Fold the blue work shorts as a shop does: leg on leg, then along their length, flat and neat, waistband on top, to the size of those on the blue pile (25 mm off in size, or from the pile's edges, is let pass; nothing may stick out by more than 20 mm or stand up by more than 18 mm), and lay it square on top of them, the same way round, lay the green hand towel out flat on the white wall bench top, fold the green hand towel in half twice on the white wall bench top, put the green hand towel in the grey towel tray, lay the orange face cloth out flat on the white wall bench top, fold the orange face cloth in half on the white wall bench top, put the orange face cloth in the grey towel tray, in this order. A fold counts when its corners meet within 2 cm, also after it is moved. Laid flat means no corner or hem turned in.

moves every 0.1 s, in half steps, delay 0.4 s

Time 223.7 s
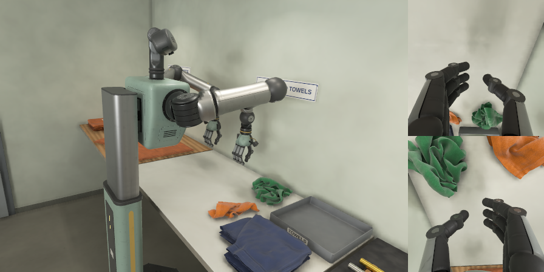C518 R558635575500600500416500445026t500477645i523521646m500521647r477521647e569533509 L521635640500600501583500555025t500523645i523479646m500480647r477479647e458533663

R513500498502512501500
R519500500503516499500
R525500501501520498500
R530500500502526501500
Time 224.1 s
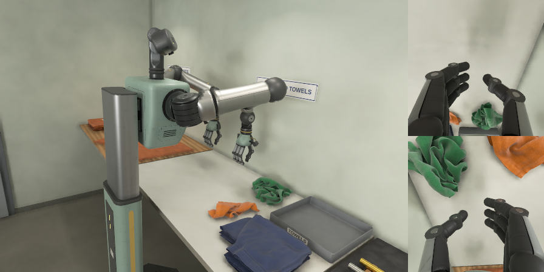C518 R559635575499600500415500447033t500474645i523525646m500525647r477525647e569533509 L521635641500600501583500555025t500523645i523479646m500480647r477479647e458533663

R533500501502530501500
R538502501503532499500
R538504501503534499500
R540506502503534499500
